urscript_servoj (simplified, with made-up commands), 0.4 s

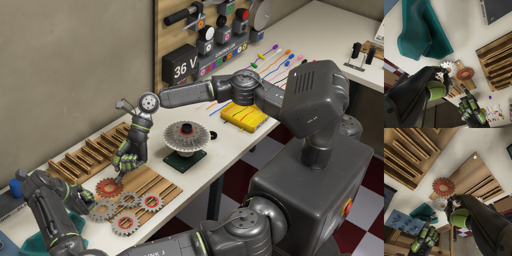R joints 90 8 -101 59 134 -59 125, 537 141 113, -11 97 -20, -12 -21 -97, 0, tips 33 78 95, 28 109 121, 5 41 64, -10 37 59, -22 37 54. L joints 75 56 -76 77 122 -78 113, 528 225 114, 7 -98 -20, 14 -19 97, 0, tips 33 -78 94, 29 -110 121, 5 -40 64, -10 -38 59, -22 -38 55. Torso joints 372. Base. Camera -210 768 1067, 47 -62 -63, -77 -64 5
right: servoj([1.5635, 0.1325, -1.7557, 1.0305, 2.3340, -1.0236, 2.1787])
right: rq_move(255)
right: set_thumb([0.033, 0.078, 0.095])
right: set_index([0.028, 0.109, 0.121])
right: set_middle([0.005, 0.041, 0.064])
right: set_ring([-0.010, 0.037, 0.059])
right: set_little([-0.022, 0.037, 0.054])
left: servoj([1.3063, 0.9755, -1.3199, 1.3355, 2.1225, -1.3667, 1.9749])
left: rq_move(255)
left: set_thumb([0.033, -0.078, 0.094])
left: set_index([0.029, -0.110, 0.121])
left: set_middle([0.005, -0.040, 0.064])
left: set_ring([-0.010, -0.038, 0.059])
left: set_little([-0.022, -0.038, 0.055])
set_torso([0.372])
set_base([0.000, 0.000, 0.0000])

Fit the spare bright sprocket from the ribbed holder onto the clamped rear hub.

right: servoj([1.4820, -0.0147, -1.7149, 0.7669, 2.3881, -1.1917, 2.0944])
right: set_thumb([0.033, 0.078, 0.094])
right: set_middle([0.005, 0.040, 0.064])
right: set_ring([-0.010, 0.037, 0.060])
right: set_little([-0.022, 0.038, 0.054])
left: servoj([1.2865, 0.9932, -1.3465, 1.2800, 2.1509, -1.4215, 1.9910])
left: set_thumb([0.033, -0.078, 0.095])
left: set_index([0.029, -0.109, 0.122])
left: set_middle([0.005, -0.041, 0.064])
set_base([0.000, 0.000, 0.0001])
